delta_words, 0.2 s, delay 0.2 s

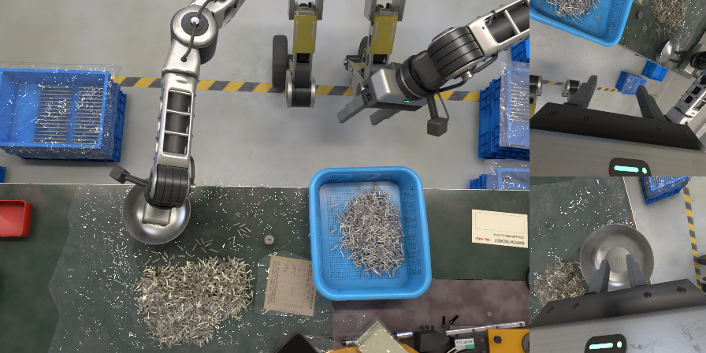R -238 934 129, -37 93 -2, 10 6 99, 30. L 177 779 268, -48 86 -17, -86 -50 -11, 70. Camera 1022, 0 98 20, 100 0 0

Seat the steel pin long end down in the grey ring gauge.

R left 7 down 22 near 7 tipaway 0 L left 58 down 47 near 18 tipnear 7 ccw 8 tipleft 26 close 26
